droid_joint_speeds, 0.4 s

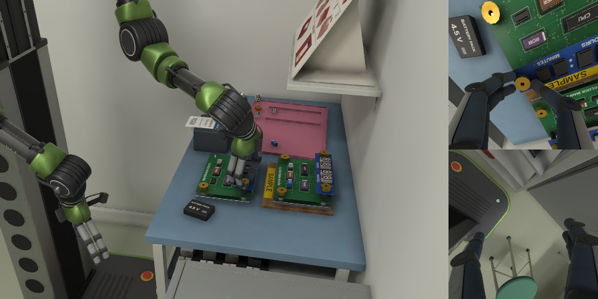R joints 1 -37 91 19 -71 31, 147 -205 723, 26 -13 -96, 70 -65 28, 126, tips 0 -75 146, 12 74 147, -12 74 147. L joints -38 24 58 -39 -89 -78, 522 -42 871, 0 -1 -100, 51 86 0, 23, tips 0 21 146, 12 -20 147, -12 -19 146. Torso joints 767. Base. Camera 602 -958 1503, -13 85 -51, 99 16 2

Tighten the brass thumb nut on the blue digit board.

[0.00, 0.00, 0.00, 0.00, 0.00, 0.00, 0.00, 0.000, 0.000, 0.000, 0.000, 0.000, 0.000, 0.000, 0.000, 0.000, 0.00, 0.00, 0.00, 0.00, 0.00, -0.01, 0.86, 0.000, -0.013, 0.000, 0.000, 0.013, 0.000, 0.000, 0.010, 0.004, 0.000, 0.000, 0.000, 0.000]
